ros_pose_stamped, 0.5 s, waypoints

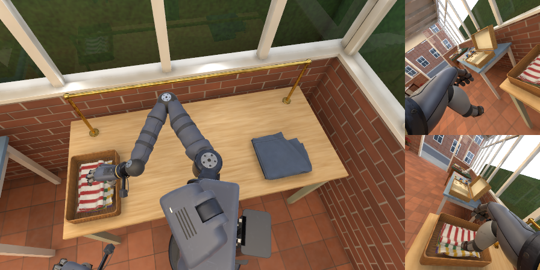R 508 -127 301, 36 15 -92, 92 8 37, 70, tips 15 4 124, 21 89 125, 4 89 125, -12 90 122, -27 89 109. L 491 172 302, 37 -12 -92, -93 1 -37, 70, tips 15 -4 124, 21 -89 125, 4 -89 125, -13 -90 122, -28 -91 108. Base. Camera 65 113 1273, 4 -49 -87, -99 -14 3
right_pose: {position: {x: 0.5080, y: -0.1272, z: 0.3006}, orientation: {x: 0.656, y: 0.728, z: 0.178, w: 0.086}}
right_gripper: {position: 0.0702}
right_thumb: {thumb_x: 0.0148, thumb_y: 0.0041, thumb_z: 0.1244}
right_index: {index_x: 0.0208, index_y: 0.0893, index_z: 0.1253}
right_middle: {middle_x: 0.0038, middle_y: 0.0892, middle_z: 0.1253}
right_ring: {ring_x: -0.0124, ring_y: 0.0895, ring_z: 0.1216}
right_little: {little_x: -0.0275, little_y: 0.0894, little_z: 0.1091}
left_pose: {position: {x: 0.4912, y: 0.1724, z: 0.3021}, orientation: {x: -0.683, y: 0.703, z: -0.173, w: 0.093}}
left_gripper: {position: 0.0700}
left_thumb: {thumb_x: 0.0151, thumb_y: -0.0043, thumb_z: 0.1244}
left_index: {index_x: 0.0206, index_y: -0.0893, index_z: 0.1252}
left_middle: {middle_x: 0.0040, middle_y: -0.0893, middle_z: 0.1254}
left_ring: {ring_x: -0.0126, ring_y: -0.0897, ring_z: 0.1218}
left_little: {little_x: -0.0279, little_y: -0.0910, little_z: 0.1084}
base: {forward: 0.0000, left: 0.0000, turn_left: 0.000}

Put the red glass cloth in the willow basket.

right_pose: {position: {x: 0.5064, y: -0.1244, z: 0.3027}, orientation: {x: 0.657, y: 0.727, z: 0.179, w: 0.088}}
right_thumb: {thumb_x: 0.0149, thumb_y: 0.0041, thumb_z: 0.1243}
right_index: {index_x: 0.0207, index_y: 0.0896, index_z: 0.1252}
right_middle: {middle_x: 0.0038, middle_y: 0.0894, middle_z: 0.1253}
right_ring: {ring_x: -0.0123, ring_y: 0.0893, ring_z: 0.1214}
right_little: {little_x: -0.0283, little_y: 0.0910, little_z: 0.1089}
left_pose: {position: {x: 0.4902, y: 0.1755, z: 0.3032}, orientation: {x: -0.682, y: 0.704, z: -0.175, w: 0.095}}
left_gripper: {position: 0.0698}
left_thumb: {thumb_x: 0.0152, thumb_y: -0.0046, thumb_z: 0.1243}
left_index: {index_x: 0.0206, index_y: -0.0895, index_z: 0.1252}
left_middle: {middle_x: 0.0040, middle_y: -0.0895, middle_z: 0.1254}
left_ring: {ring_x: -0.0127, ring_y: -0.0896, ring_z: 0.1218}
left_little: {little_x: -0.0278, little_y: -0.0911, little_z: 0.1083}
